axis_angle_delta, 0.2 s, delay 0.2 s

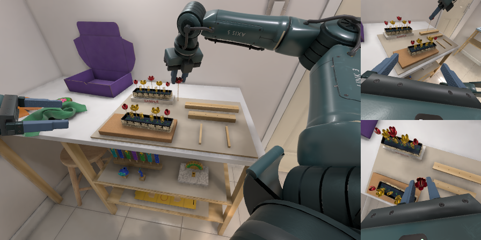R 528 -344 984, 46 -12 -88, -24 -97 1, 29. L 538 28 972, 7 -92 -38, -100 -7 0, 110. Base. Head -35 37. Camera 100 -50 1184, 65 -46 -60, -58 -82 0

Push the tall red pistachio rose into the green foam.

right position: 0.1 10.9 1.7; rotation: -0.12 0.01 -0.99 1.4; gripper: 2.7
left position: 0.0 0.0 0.0
base: 0.0 0.0 0.0
